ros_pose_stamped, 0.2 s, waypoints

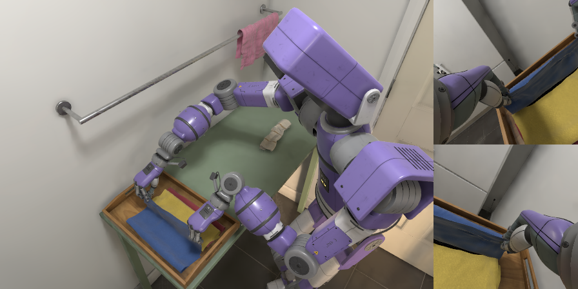R 596 -218 99, 16 10 -98, 90 40 19, 0, tips 14 42 125, 21 50 126, 4 50 127, -13 47 122. L 452 -21 99, 19 6 -98, -88 -44 -19, 0, tips 15 -42 125, 22 -52 126, 3 -49 126, -12 -47 121. Base. Camera 496 501 972, -17 -72 -68, -97 25 -2
right_pose: {position: {x: 0.5956, y: -0.2178, z: 0.0991}, orientation: {x: 0.541, y: 0.835, z: 0.087, w: 0.039}}
right_gripper: {position: 0.0000}
right_thumb: {thumb_x: 0.0138, thumb_y: 0.0417, thumb_z: 0.1245}
right_index: {index_x: 0.0214, index_y: 0.0504, index_z: 0.1257}
right_middle: {middle_x: 0.0038, middle_y: 0.0499, middle_z: 0.1270}
right_ring: {ring_x: -0.0126, ring_y: 0.0472, ring_z: 0.1218}
left_pose: {position: {x: 0.4523, y: -0.0212, z: 0.0989}, orientation: {x: -0.846, y: 0.525, z: -0.065, w: 0.074}}
left_gripper: {position: 0.0000}
left_thumb: {thumb_x: 0.0149, thumb_y: -0.0418, thumb_z: 0.1247}
left_index: {index_x: 0.0221, index_y: -0.0517, index_z: 0.1261}
left_middle: {middle_x: 0.0034, middle_y: -0.0490, middle_z: 0.1264}
left_ring: {ring_x: -0.0124, ring_y: -0.0469, ring_z: 0.1212}
base: {forward: 0.0000, left: 0.0000, turn_left: 0.000}

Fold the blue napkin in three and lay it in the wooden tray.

right_pose: {position: {x: 0.6051, y: -0.2116, z: 0.0901}, orientation: {x: 0.538, y: 0.839, z: 0.079, w: 0.036}}
right_thumb: {thumb_x: 0.0169, thumb_y: 0.0570, thumb_z: 0.1185}
right_index: {index_x: 0.0200, index_y: 0.0403, index_z: 0.1219}
right_middle: {middle_x: 0.0044, middle_y: 0.0439, middle_z: 0.1237}
left_pose: {position: {x: 0.4622, y: -0.0141, z: 0.0898}, orientation: {x: -0.847, y: 0.525, z: -0.057, w: 0.064}}
left_thumb: {thumb_x: 0.0163, thumb_y: -0.0580, thumb_z: 0.1190}
left_index: {index_x: 0.0197, index_y: -0.0412, index_z: 0.1219}
left_middle: {middle_x: 0.0044, middle_y: -0.0422, middle_z: 0.1229}
left_ring: {ring_x: -0.0124, ring_y: -0.0477, ring_z: 0.1211}
base: {forward: 0.0000, left: 0.0003, turn_left: 0.000}
